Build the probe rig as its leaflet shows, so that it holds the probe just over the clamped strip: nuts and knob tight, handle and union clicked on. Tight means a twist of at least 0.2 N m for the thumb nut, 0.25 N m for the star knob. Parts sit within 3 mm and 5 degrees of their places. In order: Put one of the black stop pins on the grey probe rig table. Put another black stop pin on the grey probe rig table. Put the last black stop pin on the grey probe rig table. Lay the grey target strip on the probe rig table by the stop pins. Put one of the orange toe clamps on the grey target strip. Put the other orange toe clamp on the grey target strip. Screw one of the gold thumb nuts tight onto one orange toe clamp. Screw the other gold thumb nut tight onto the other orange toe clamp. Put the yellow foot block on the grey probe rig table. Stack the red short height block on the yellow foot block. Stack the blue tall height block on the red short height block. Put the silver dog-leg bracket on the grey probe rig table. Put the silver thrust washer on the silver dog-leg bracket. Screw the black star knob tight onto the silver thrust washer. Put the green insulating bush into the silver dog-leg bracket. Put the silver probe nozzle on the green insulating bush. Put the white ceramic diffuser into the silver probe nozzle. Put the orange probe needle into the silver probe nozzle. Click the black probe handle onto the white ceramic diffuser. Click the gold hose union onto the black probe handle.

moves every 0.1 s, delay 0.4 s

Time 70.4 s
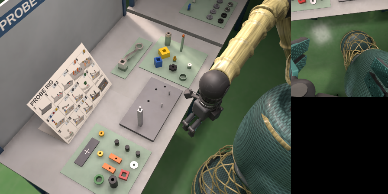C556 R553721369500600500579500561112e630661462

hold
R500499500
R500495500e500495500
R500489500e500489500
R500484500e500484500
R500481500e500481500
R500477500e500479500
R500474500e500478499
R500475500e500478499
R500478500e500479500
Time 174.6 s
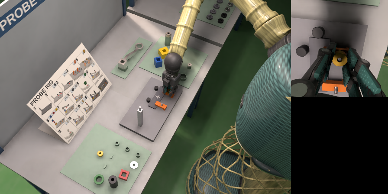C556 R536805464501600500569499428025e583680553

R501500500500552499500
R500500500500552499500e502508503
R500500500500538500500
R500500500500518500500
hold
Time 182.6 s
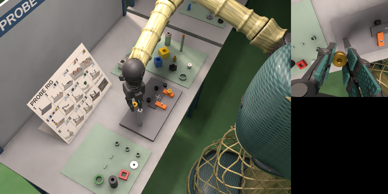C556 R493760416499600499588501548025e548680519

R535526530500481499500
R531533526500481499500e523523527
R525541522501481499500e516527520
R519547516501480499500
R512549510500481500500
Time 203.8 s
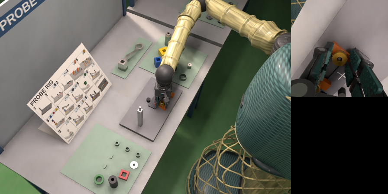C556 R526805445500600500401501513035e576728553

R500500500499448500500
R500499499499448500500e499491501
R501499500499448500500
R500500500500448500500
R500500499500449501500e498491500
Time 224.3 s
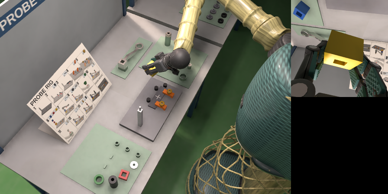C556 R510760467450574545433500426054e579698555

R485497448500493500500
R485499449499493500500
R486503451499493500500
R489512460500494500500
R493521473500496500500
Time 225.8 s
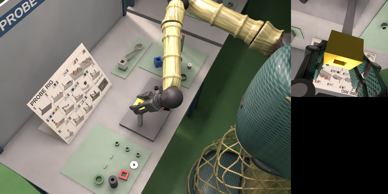C556 R496769418442574533450500413054e542697515

R501504500500500500500
hold
hold
hold
R501510501
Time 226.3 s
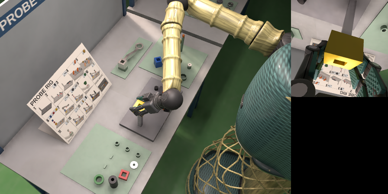C556 R496772418441574533451500413054e542698515

R500520501
R500527501
R501529501
R500531501
R500531501
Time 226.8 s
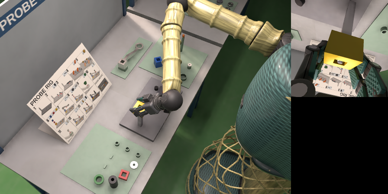C556 R496775418441574533451500413054e542699515

R500531501
R500531501
R500531501
R500530501
R500526501
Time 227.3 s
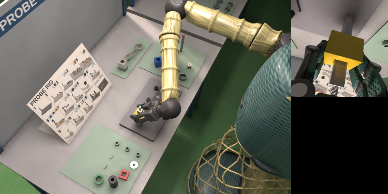C556 R496791418441574533451500413054e540708513

R500521501
R500512501
hold
hold
R500503501500500499513
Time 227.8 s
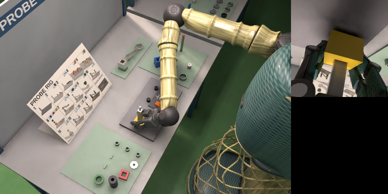C556 R496806418441574533451500413054e539718511

hold
hold
hold
R505494496
R514485492
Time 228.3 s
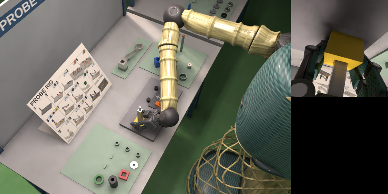C556 R496808418441574533451500413062e539720511

R520475488
R523468486500499500500
R518460488500495500500
R509452492500490499500
R503447495499487498500
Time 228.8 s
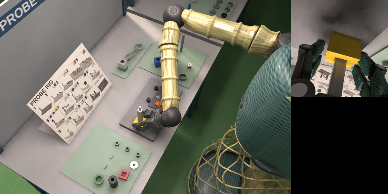C556 R500804416442574533451500413067e538719510

R502445495499486497500
R501445493499486497500e515463518
R499445491499486498500e516464517
R498445490500486498497e515466513
R497445489500485497500
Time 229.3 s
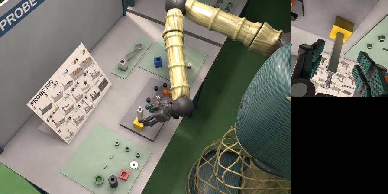C556 R506780411439576522465500406067e540704513

R496446487499485497497
R494447485499486498500
R492448481500486498500e509475501
R491449478500485497500e506479498
R489453473500485497497e501482492
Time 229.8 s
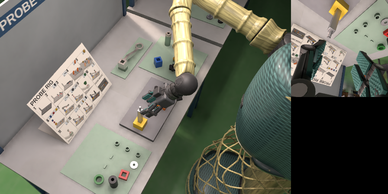C556 R505748405439579504494500400063e550682522

R486456469500486498500e496483486
R482466463500486498500e489490478
R477477457500486498500e483496472
R475496455500486498497e478507468
R476515456500486498500
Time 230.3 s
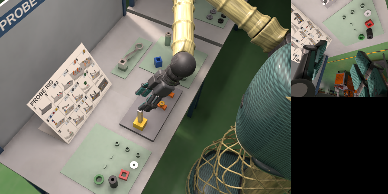C556 R501724394443582490518500402060e552672520

R478530461500485498500
R482540468500485498500
R485546474501486499500
R488550478501486499500e484537486
R490553481501486499500
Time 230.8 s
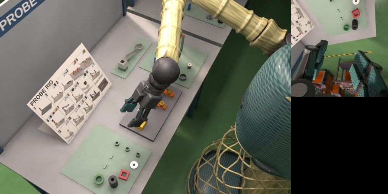C556 R489720372452585477543500410057e543671505

R491555484501486498500
R493556488501486498500
R495556490501486499500
R496556492501485499500e494540494
R496556494502486498500e495539493
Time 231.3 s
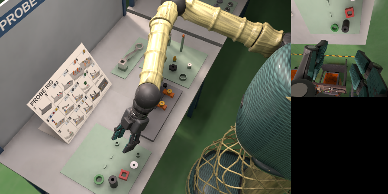C556 R481748358464587467567499426057e532692494

R497557495502486498500e496536493
R499556495502486499500e497533492
R500554496502486499500e499534494
R500551498502487499500
R499543500501490500500
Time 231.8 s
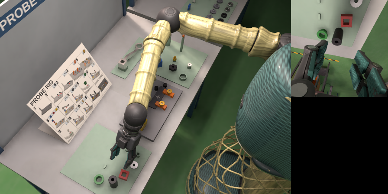C556 R479775354476589462583499444057e530707491

R501536500501493500500
R501523500500496500500
R501510500500498500500
hold
R500499500
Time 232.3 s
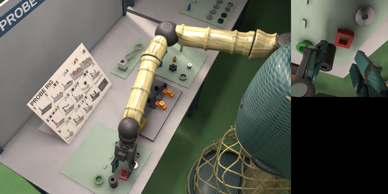C556 R479801353486591460594499465057e529724487

hold
R500503499
R501510499500501501500
R502515499
R501516499
R500513500
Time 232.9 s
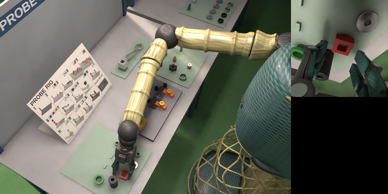C556 R479806353487591460595499467057e529728486

hold
hold
R501499500500500500470
hold
hold
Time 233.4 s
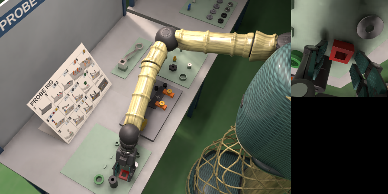C556 R479812352486591460594499467057e529731485

hold
R500498500500499501500
R501487502500496501500
R502474505500491500500
R504465512500486499500e503487515
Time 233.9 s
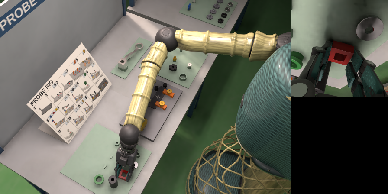C556 R479813352486591460594499467040e529731485

R506463518500483499500
R506464523500482500500
R507466525500481500500
R508468527500481499500
R508469528500481499500
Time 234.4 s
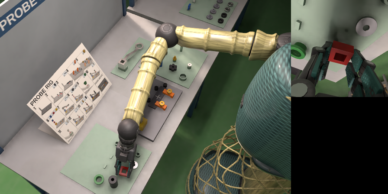C556 R480803355491590458598500478040e530727489

R508471530500481499500
R509472531500481499500
R509472532500481500500
R509473533501481500500
R509474533501481499500
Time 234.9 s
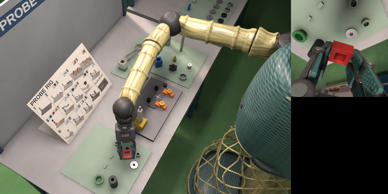C556 R484785369505590458599500512040e534720501

R509476533500481499500e509495516
R509477534500481499500e510496517
R509478535501481499500e509493515
R509479536501480500500
R510482537501480500500
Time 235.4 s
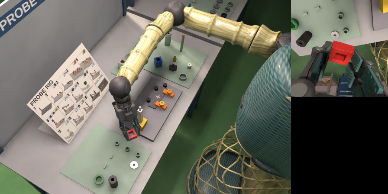C556 R489771386519591462589500545040e539715512

R511488539501481499500
R510496538500482499500
R507512528500484499500
R504526516501488499500
R502530506501493499500
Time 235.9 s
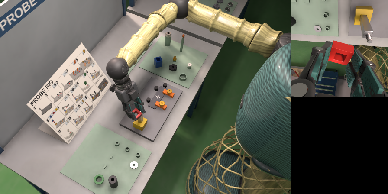C556 R493760405531591471568500573040e545711521

R500524501
R500513500
hold
hold
R500500499
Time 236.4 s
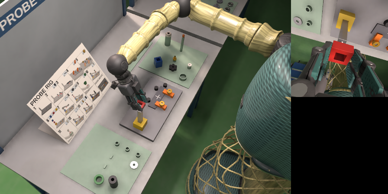C556 R497767418538590480549499587040e548715526

hold
hold
R502503499
R502506498500501500500
R502507498
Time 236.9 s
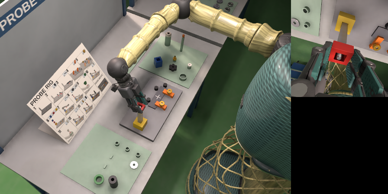C556 R497770418538590480548499588040e548716525

R501505499
R500503500
hold
hold
hold
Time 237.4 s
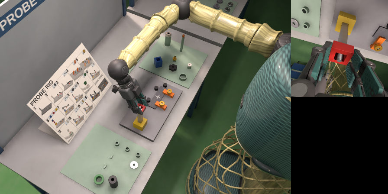C556 R497772417538590479549499587040e548717525

R500509500e500509499
R500519500
R500526500
R501527500
R501526500
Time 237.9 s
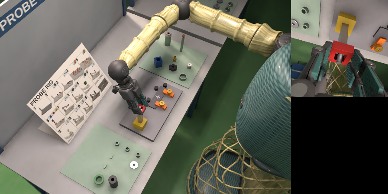C556 R497773417538590479549499587040e548718525

R501526500
R501527500
R501527500
R501523500
R501517500
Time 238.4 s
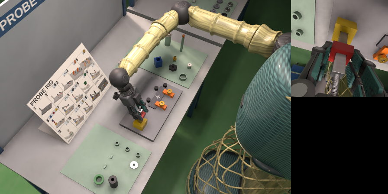C556 R497787417538590479549499587040e548725525

R501510500
hold
hold
R501501500500500500513
hold
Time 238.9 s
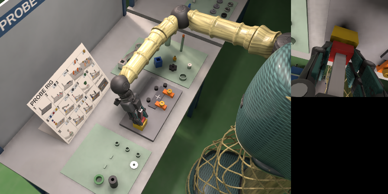C556 R497799417538590479549499587040e549731524

hold
hold
R495494502
R487485507
R479476512e497488499
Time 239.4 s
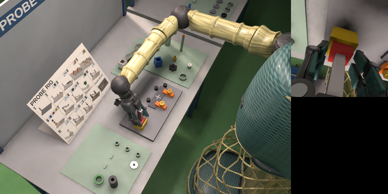C556 R498800417538590479549499587053e549731524

R475471516501501501500e498488500
R482474525502504502500e506485511
R496483538502507504500e520484528
R509492549503510505500e532488540
R515496552504511505500e537491542
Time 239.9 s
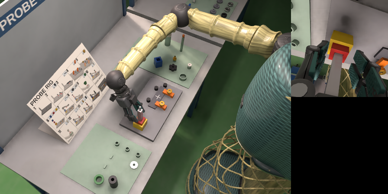C556 R491792421538590479549499587053e548728524

R517499551504511504500e539493540
R517500549504511504500e541495538
R518501549504511505503
R520502550505511504500
R520502550505510504500
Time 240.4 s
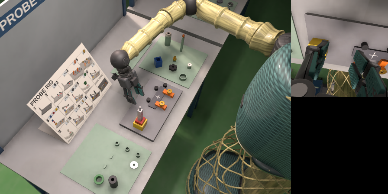C556 R492786444527594479562499578053e559722539

R519504549505510504500
R520505549505511503500e545498526
R520504549505511503500e543499522
R521505549506511503500e543498520
R521506549506511503500e545497519
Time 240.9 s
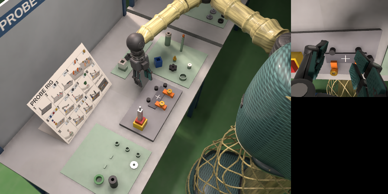C556 R502787471515597483577500564056e582718557

R521507549506511503500e545499517
R521508548506510503500e543499514
R520511547506510502500e539501511
R519512545506510502500
R516517535505509501500
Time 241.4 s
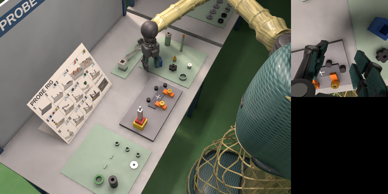C556 R513790498505599490589500546056e606717570

R510518520504506501500
R504515508
R500507501501501500500
hold
R500499499
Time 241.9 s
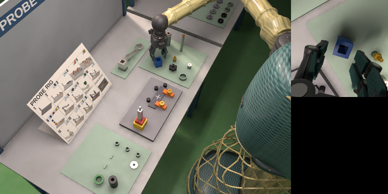C556 R523797520501600499595500530056e627717576

hold
R500504499
R500511498500499499500
R500516498499499499500
R500517498
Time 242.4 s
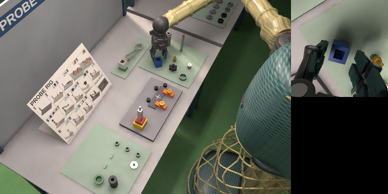C556 R523800522500600500596500529056e628718576

R500513499
hold
R500500500
R500499500500500500471
hold
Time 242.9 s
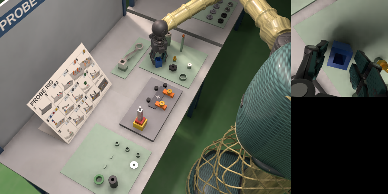C556 R523807521501600499596499530056e626719575

hold
hold
R500498498
R499488493501498500500e499501500
R497475487501496500500e496495500
